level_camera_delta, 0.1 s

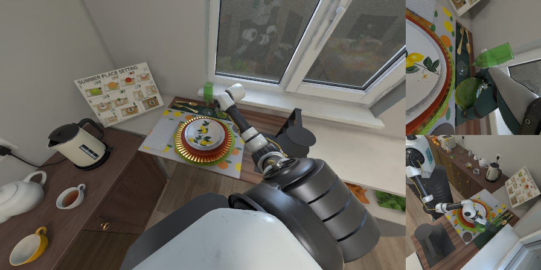R 118 560 628, 25 95 19, -62 1 79, 84, tips 15 -2 124, 21 97 125, 4 99 125, -12 95 121, -28 93 108. Base. Camera 681, 0 79 61, 100 0 0

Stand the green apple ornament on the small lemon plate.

R476486476500533500485t500524500i500487501m500492500r500497500l500500500 B500500500
